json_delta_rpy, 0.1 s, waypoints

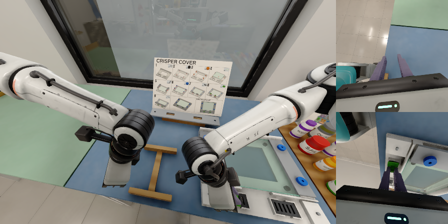R 218 -210 48, -16 -57 -80, 99 -13 -10, 13. L 262 193 94, -7 49 -87, 99 14 0, 38. Base. Camera 151 2 494, 71 2 -71, 2 -100 0

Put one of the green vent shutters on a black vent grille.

{"right": {"position": {"x": 0.8, "y": -0.1, "z": -4.4}, "rotation": {"roll": 0.1, "pitch": 0.4, "yaw": 0.0}, "grip": 0.00}, "left": {"position": {"x": -0.1, "y": 0.1, "z": -0.2}, "rotation": {"roll": 0.0, "pitch": 0.2, "yaw": -0.1}}}
